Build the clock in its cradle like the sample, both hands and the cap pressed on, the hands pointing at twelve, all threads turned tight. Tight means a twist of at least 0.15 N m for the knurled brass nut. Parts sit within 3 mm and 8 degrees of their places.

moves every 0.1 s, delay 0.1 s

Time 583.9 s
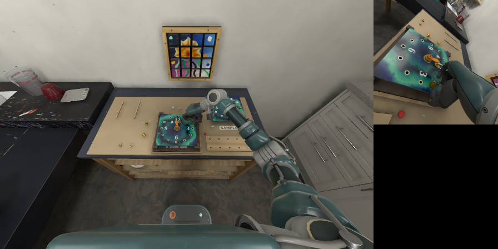C554 R505648363500600500402500519019t516523606i517570608m506543575r490540566l479539560e573608292 E500554

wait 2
R499500499t500501500i500499500
R499502499t501504499i501496498m500500498r500500499l500500499
R499505499t501501500i500499500m500500499r499500500l500500499
R499506499t501504499i501496499m500500499r500500499
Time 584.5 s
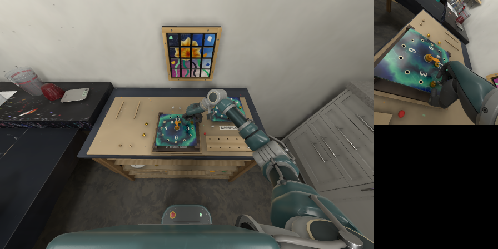C554 R505648363499600500402500519017t516524606i517569607m506543574r490540566l479539560e573608292 E500554

R499506499t500500501i499501501m500500501r500500501l500500501
R499505499t500501500i500498500r500501500l501500500
R499505499t500499501i500502501
R499504499
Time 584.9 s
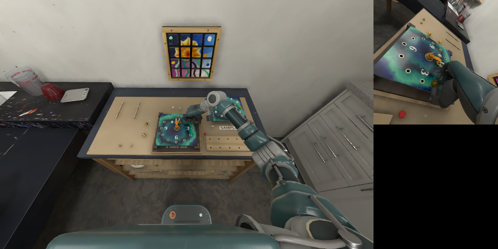C554 R505651363499600500402500519014t517526606i517567607m506543574r490540566l479539559e572609292 E500554

R499503499i500501500
R499502499
R499502499
R499502499
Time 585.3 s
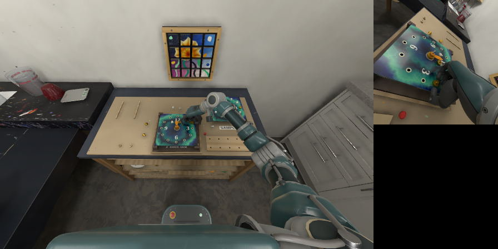C554 R505652363499600500402500519015t517526607i517568607m506543574r490541566l479539559e572610292 E500554

R499502499
R499502499
hold
R499499499
